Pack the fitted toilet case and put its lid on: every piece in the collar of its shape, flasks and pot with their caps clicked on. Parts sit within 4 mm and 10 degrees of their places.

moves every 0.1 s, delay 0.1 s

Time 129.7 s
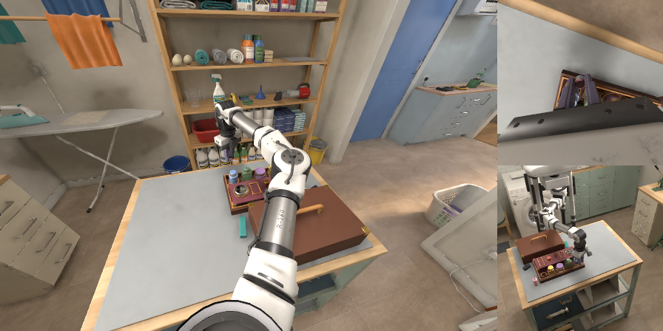C538 R479615408500600500570500571018e523566330

B494454500
B494453500
B495453500
B495452500
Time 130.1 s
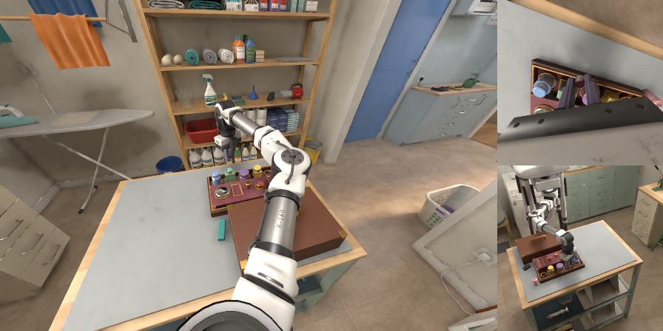C538 R479615408500600500570500571018e523566330

B494453499
B494453499
B494455500
B495456500
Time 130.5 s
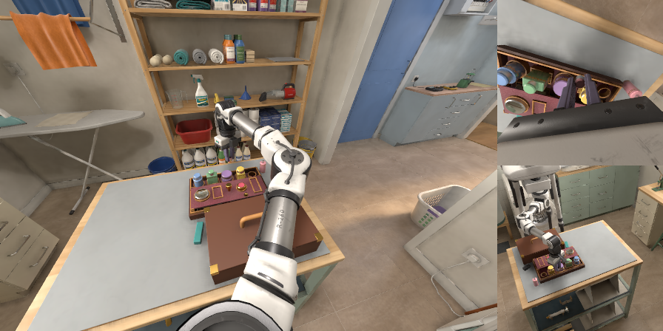C538 R479615408500600500570500571018e523566331

B495458500
B495460500
B496462500
B496465500
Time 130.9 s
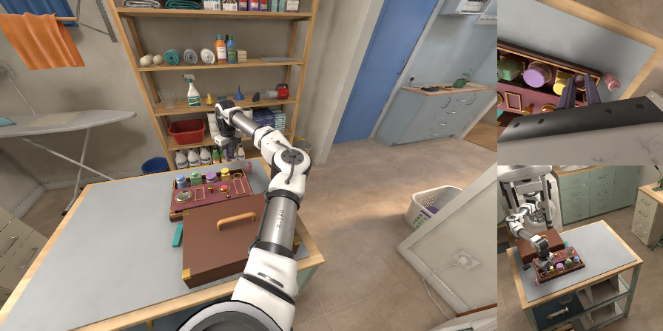C538 R479615408500600500570500571018e523566331

B496468500
B496471500
B497474500
B498477500
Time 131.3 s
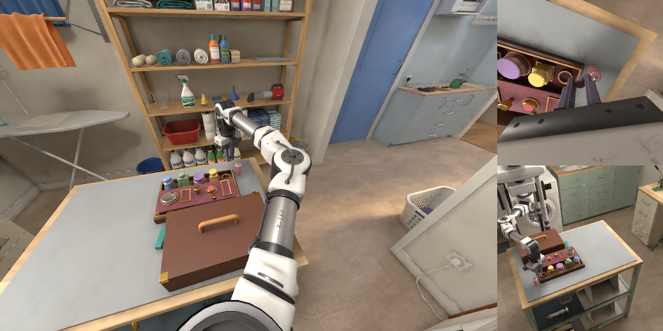C538 R479615408500600500570500571018e524566331

B498481500
B498486500
B498490500
B499494500
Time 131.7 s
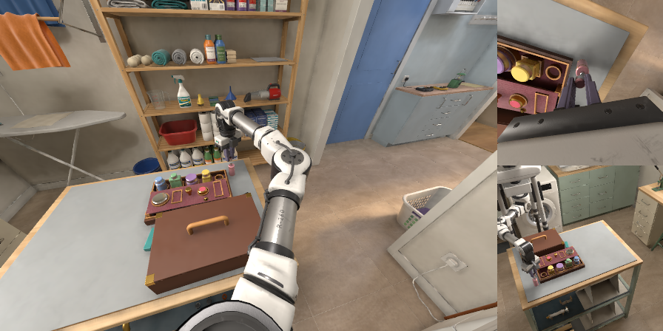C538 R479615408500600500570500571018e524566331

hold
hold
hold
hold
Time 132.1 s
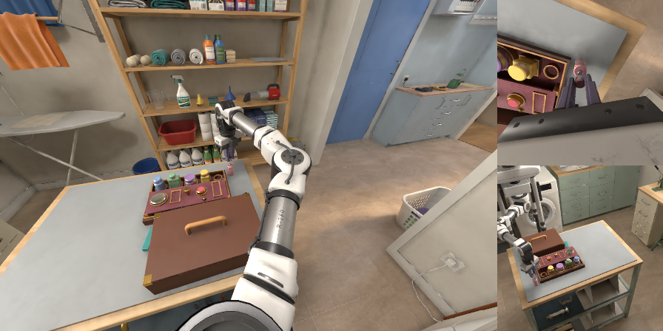C538 R479615408500600500570500571018e525566331

hold
R499503501
R499505502
R499505502
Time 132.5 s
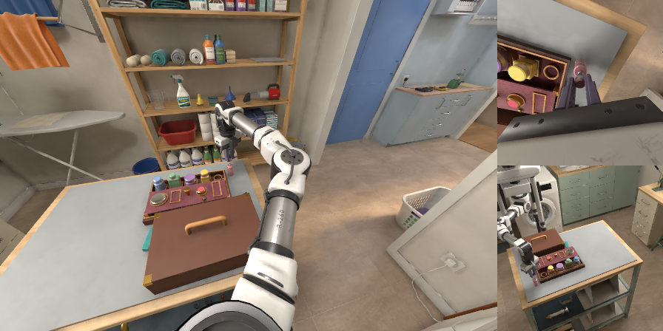C538 R479616408500600500570500571018e525566331

hold
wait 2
R500501500
R500504500
R500506500
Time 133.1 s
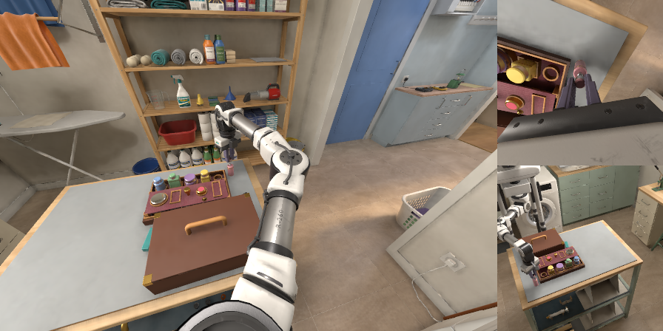C538 R479617409500600500570500571018e524567331

R500506500
R500505501
R500506501
R499506500
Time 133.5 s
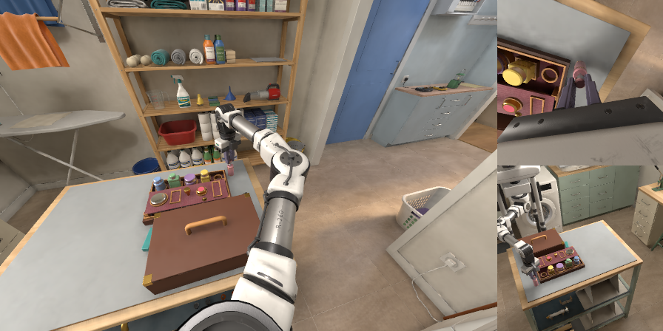C538 R479619409500600500570500571018e525568331

R499506500
R500506500
R500507500
R500507500
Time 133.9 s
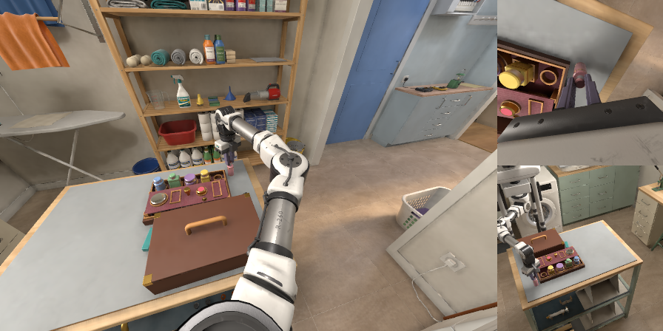C538 R479622409500600500570500571018e525569331

R500506500
R500507500
R500509500
hold
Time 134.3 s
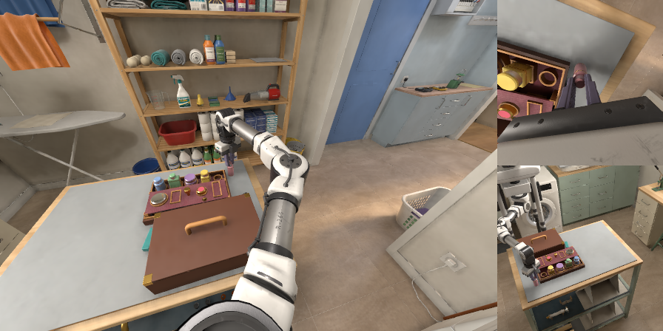C538 R479623409500600500570500571018e525570332

R500501501
hold
R500501500
hold
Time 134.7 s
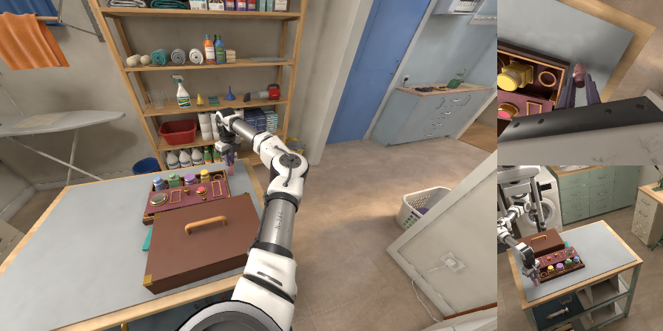C538 R479623409500600500570500571018e525570331

hold
hold
R500492500
R500482500
R499468499
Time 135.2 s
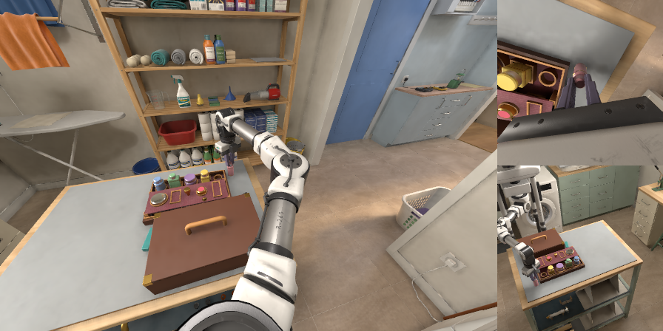C538 R479622409500600500570500571018e525570331

R496462496
R485468486
R475483476
R470498471
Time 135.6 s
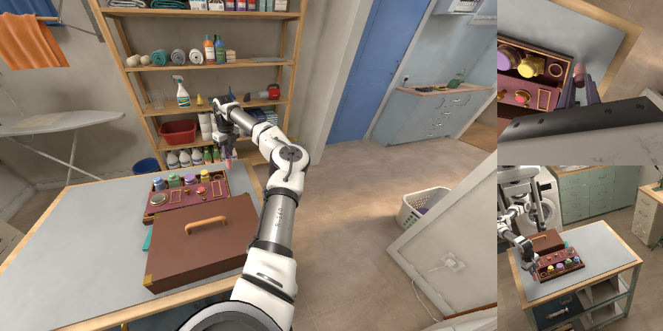C538 R477609407500600500570500571018e524563331

R473507473
R481513481
R490514490499499501500
R497510497
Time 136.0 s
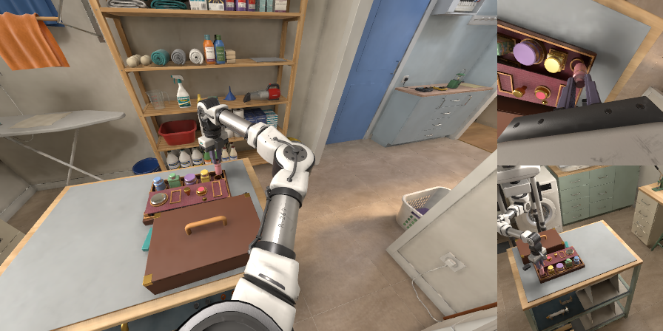C538 R466611397500600500570500571018e526563330

hold
hold
hold
R500501500
R500504500
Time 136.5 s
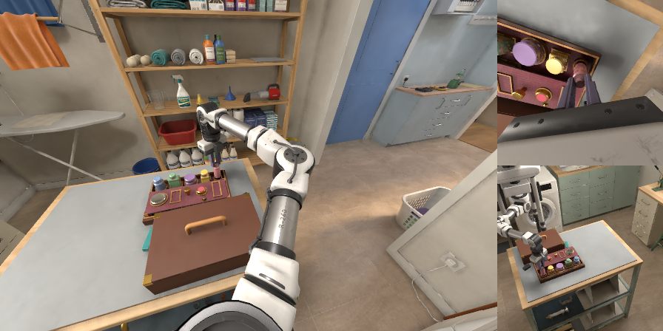C538 R465613396499600499570501572018e526564330

R500506500
R500506500
R500505500
R500505500
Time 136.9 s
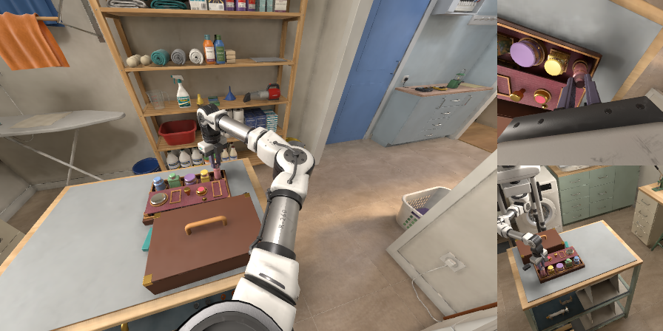C538 R465615396500600499570501572018e526565330

R500506500
R500506500
R500506500
R500506500
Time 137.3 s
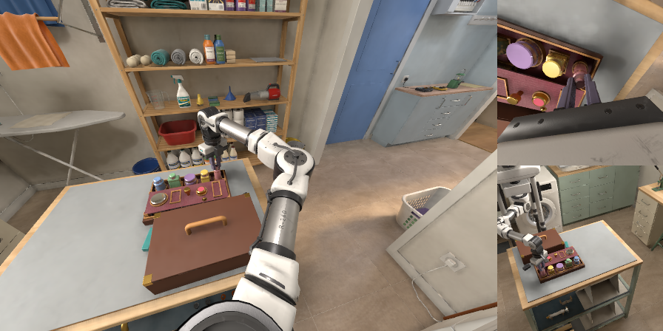C538 R465618396499600499570501572018e527566330

R500506500
R500506500
R500504500
hold
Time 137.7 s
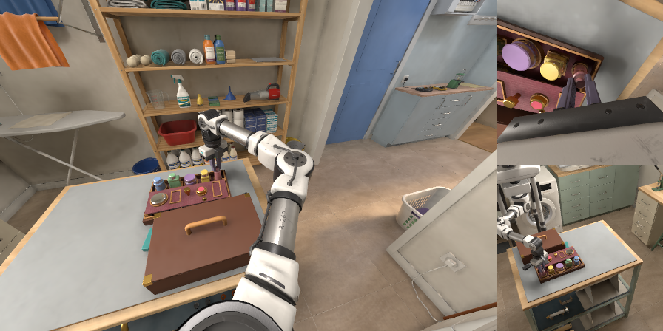C538 R465620396499600499570501572018e527568330

hold
R500501500500500500510
R500501500500500500509
hold
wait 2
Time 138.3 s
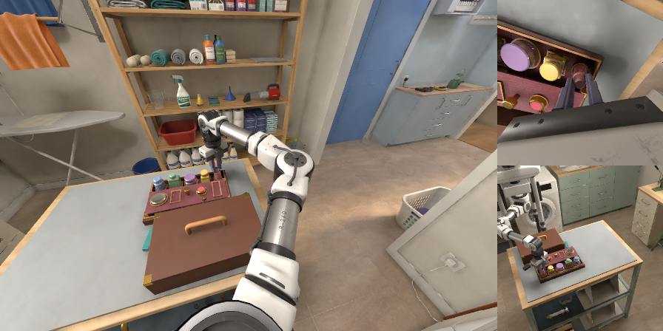C538 R465621396500600500570501572027e527568330

hold
R500495500
R501485499
R507477493500501500500
R521478480500503500500
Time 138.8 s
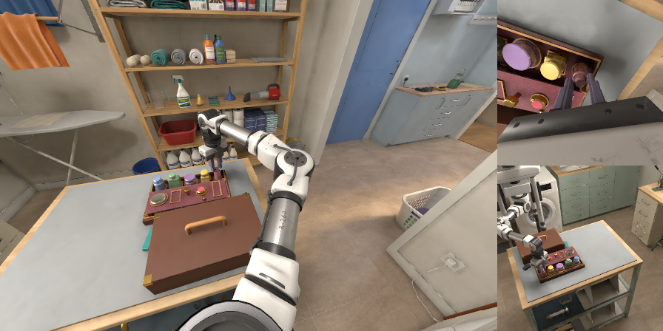C538 R465618396499600500570501572027e527567330

R535484469500505500500
R543491462500506500500
R544499460500506500539
R543509460500505500500
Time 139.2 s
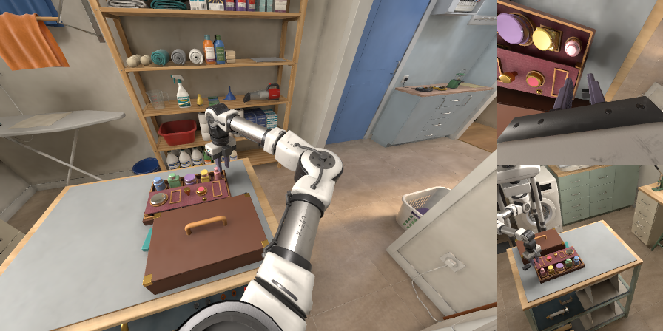C538 R477611385499600500574500568027e541562322

R539520464499505500500
R531533471499505500500
R521539480499505500500e522522483
R511535489499504499500
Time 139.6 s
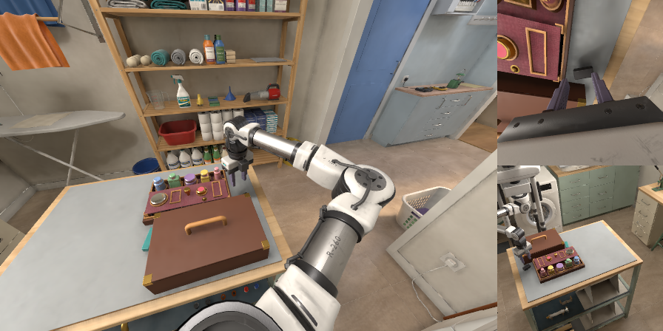C538 R492619371499600501578500562050e558565309

R504524496
R501512499500501500500
hold
hold
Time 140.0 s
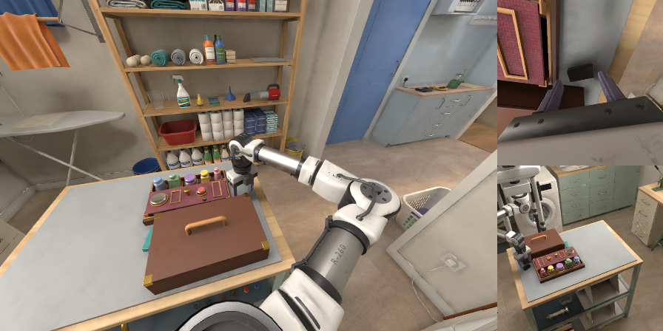C538 R495630368500600500581500559066e562571307

hold
R500509501
R500517502
R500520502
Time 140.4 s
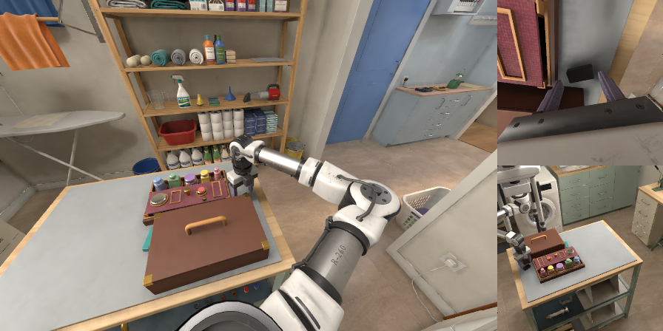C538 R495632368500600500581500559066e562571307

R500517501
R500510500
hold
R500500500
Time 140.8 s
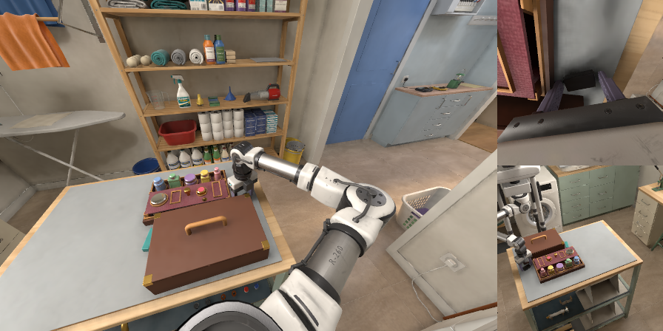C538 R495638368500600500581500559066e562575307

R500500500500500500476
hold
hold
hold
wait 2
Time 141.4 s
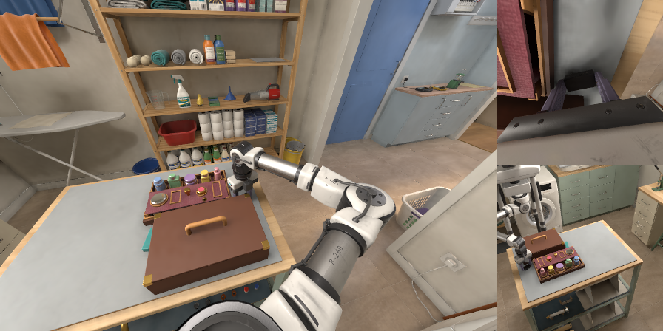C538 R495638368500600500581500559054e562575307

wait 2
R500490500500498500500
R499478500500495500500
R495464500500489500500
R490457499500484500500
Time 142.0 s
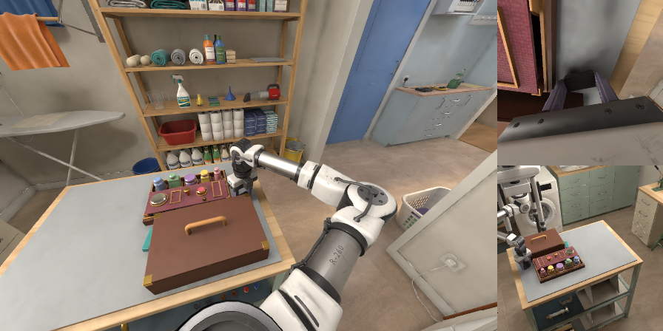C538 R495634368500600500579500561053e562573307

R481455498500481500500
R472458496500481500500
R462466495500480499500
R456474495500480499500
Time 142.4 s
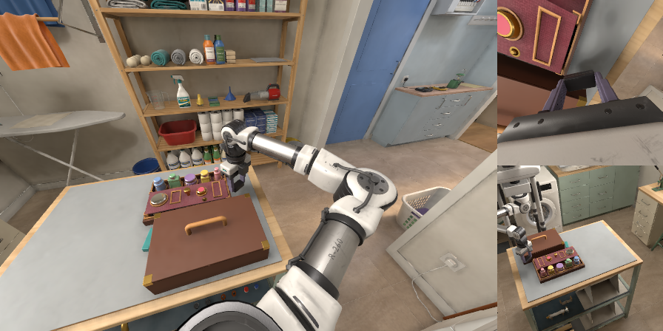C538 R488616368500600500562500579053e557565310

R451483495500480500500
R449490494500481501500
R448495494500480500500
R448498494500480500500
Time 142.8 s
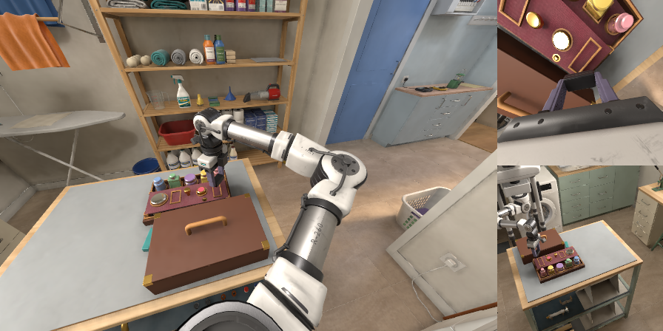C538 R468608366500600500538500593053e545560319

R447500494500480500500
R447501494500481501500
R447501494500481501500
R450504494500481500500
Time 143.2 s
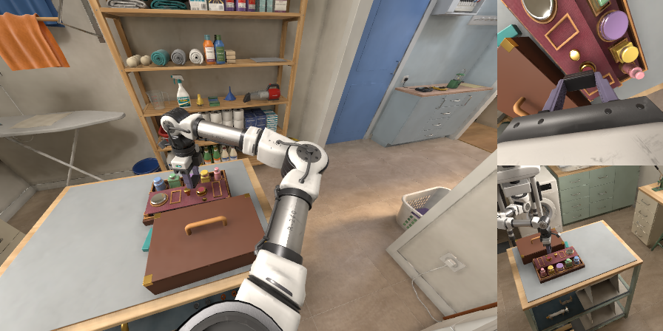C538 R447608363500600500510500599053e529560328

R460517495500481500500
R473530497500482501500e478521510
R487532499500486501500
R495524500501491501500
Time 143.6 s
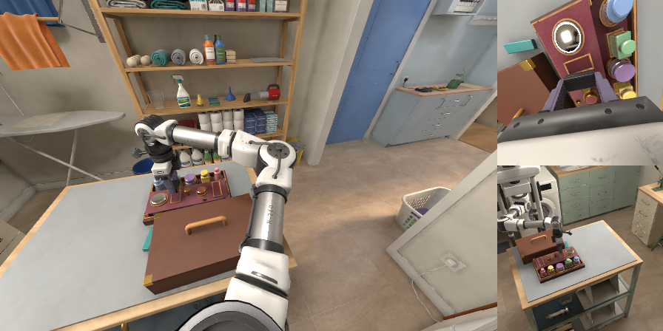C538 R430614362500600499484501599053e515564333

R499512500501495500500
hold
R500500500500500500500
R500500500
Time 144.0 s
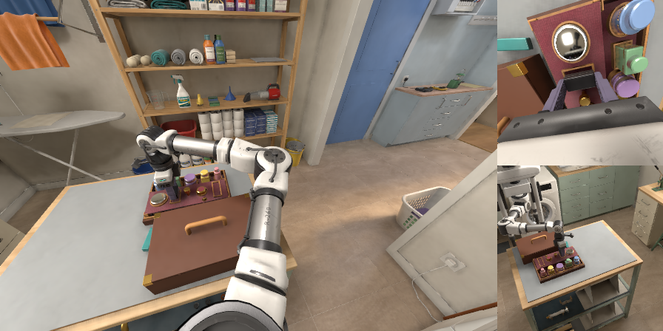C538 R429620362500600500475500597053e515568334

hold
R500502500
R500505499500499500500
R500506499
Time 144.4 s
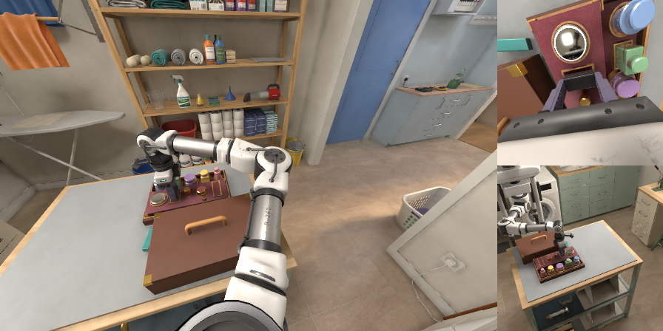C538 R429621362500600500475500597053e515568334

R500506499
R500506500
R500506500
R500504500
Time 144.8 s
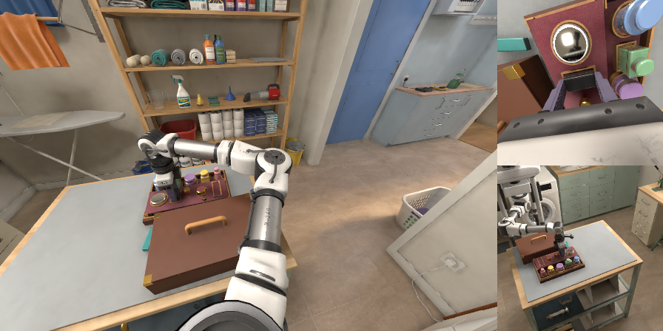C538 R429623361500600500474500597053e515569334

hold
hold
R500500500500500500510
R500500500500500500509
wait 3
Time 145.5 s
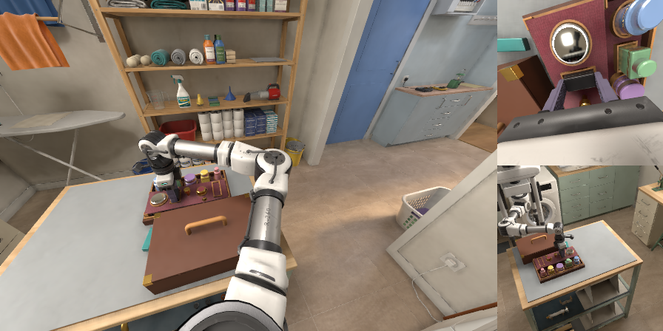C538 R429624361500600500474500597058e515570334

hold
R500496499
R500487499
R498478493500501500500
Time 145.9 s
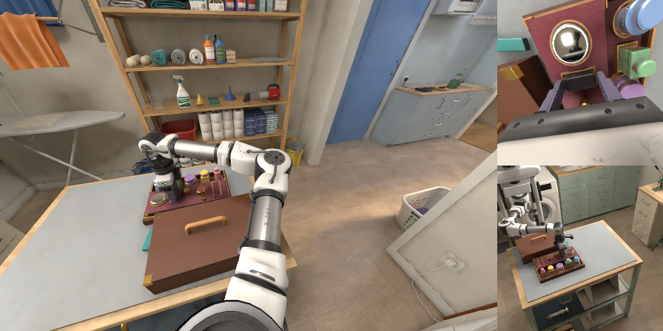C538 R429623361500600500474500597062e515569334

R494473481500503500500
R490476467500505500500
R487484456500505500500
R484492451500505500526
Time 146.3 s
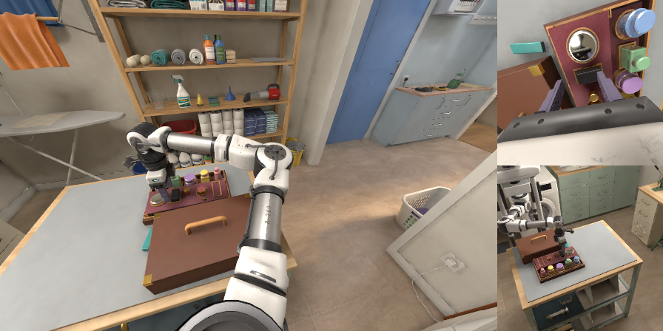C538 R427614354500600500478500598062e514564334

R483498449499505500500
R484503450499506500500
R486511454499506500500
R489521464500505500500
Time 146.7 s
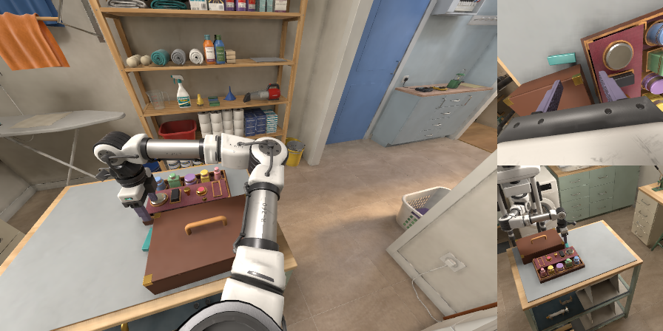C538 R420612334500600500485500599076e510561334

R494534479499505500500
R497538492499504500500
R499532498499503500500
R500520499500502500500
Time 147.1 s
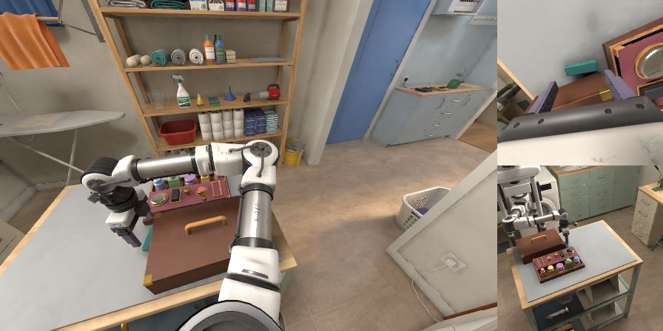C538 R416624324500600500492500600088e506564335

hold
R500502500
hold
hold
R499508501
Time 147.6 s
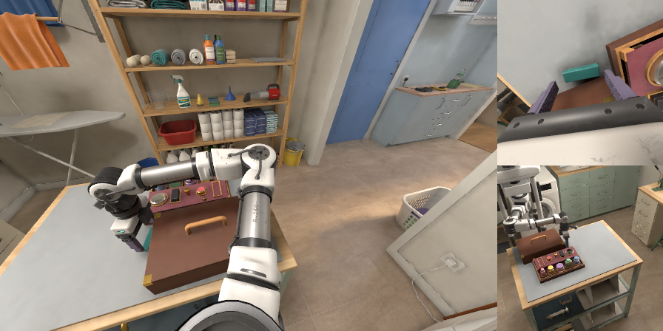C538 R416629324500600500494500600088e506567336

R499516502500501500500e500513502
R499520502e499514502
R499517501
R499510500
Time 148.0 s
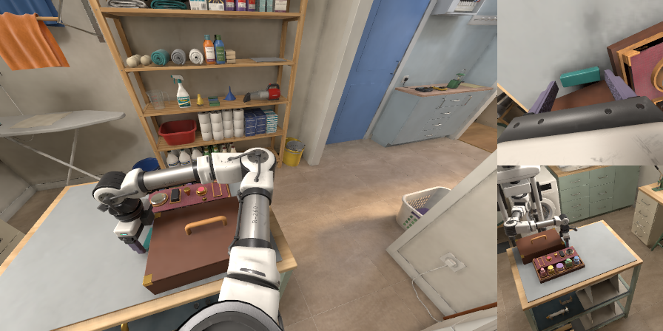C538 R416634325500600500495500600088e506570336

hold
hold
R500500500500500500476
hold
hold
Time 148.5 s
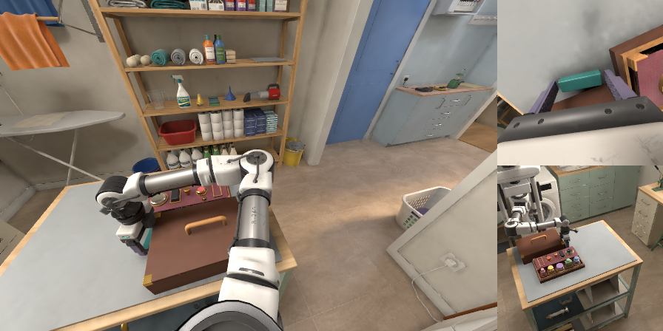C538 R416637325500600500495500600088e505571336

hold
hold
hold
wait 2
R501488500500499500500
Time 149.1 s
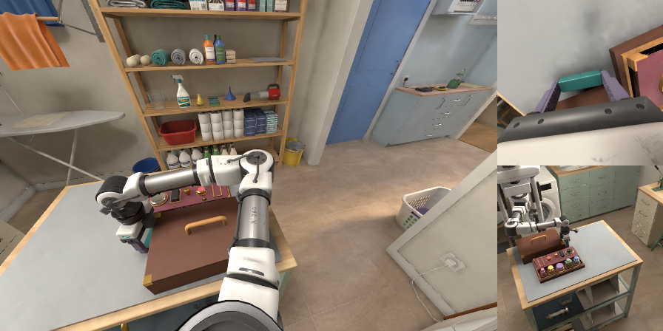C538 R416637325500600500495500600075e505571336

R501475500
R501460501500498500500
R502451502500497500500
R504444505500497500500
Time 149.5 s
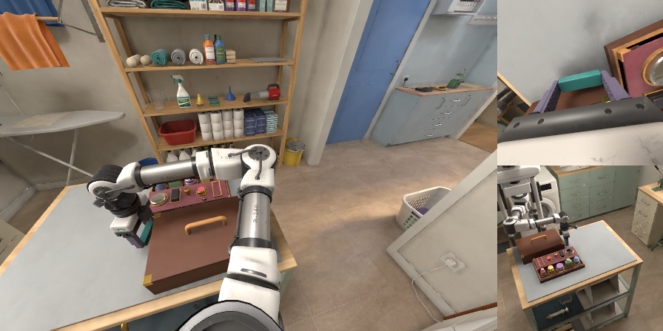C538 R416626325500600500493500600075e506567336

R509445508500497500500
R520458518500497500500
R531474529500497499500
R539489537500497499500
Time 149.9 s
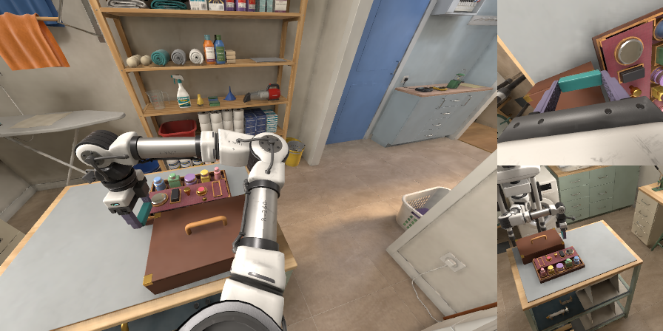C538 R422606330499600500488500599075e510558333

R541496539500497500500
R543500540500497500500
R544501541500497500500
R543502540501496500500
